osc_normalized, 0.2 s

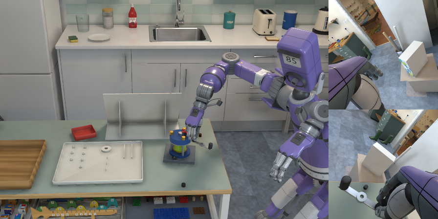R 480 -190 189, 0 -1 -100, 74 67 -1, 10, tips 16 34 124, 23 58 125, 6 60 125, -10 43 56. L 361 385 397, 0 0 -100, -94 -34 0, 96, tips 15 12 123, 21 -106 124, 4 -106 125, -13 -107 122. Base. Camera 1018 1305 1169, -22 -86 -47, -97 24 2

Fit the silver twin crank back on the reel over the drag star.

[0.080, -0.223, 0.127, -0.007, -0.005, 0.290, 1.00, 0.000, 0.000, 0.000, 0.000, 0.000, 0.000, 0.000, 0.000, 0.000, 0.000, 0.000, 0.000, 0.000, 0.000, 0.000, 0.000, 0.000, 0.000, -1.00, 0.000, 0.000, 0.000, 0.000, 0.000, 0.000, 0.000, 0.000, 0.000, 0.000, 0.000, 0.000, 0.000, 0.000, 0.000]
